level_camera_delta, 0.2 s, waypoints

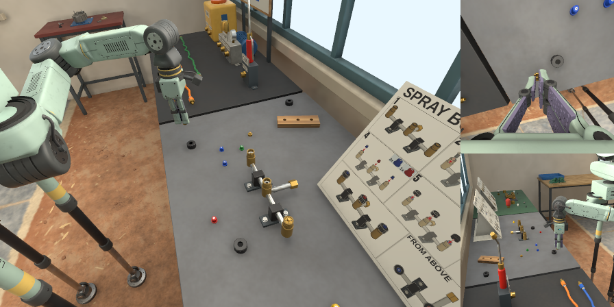R -189 431 648, 0 100 0, -3 0 -100, 4. Base. Camera 1313, -5 68 73, 100 8 0

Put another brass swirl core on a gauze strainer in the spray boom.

R540484466500500499496 B500500500
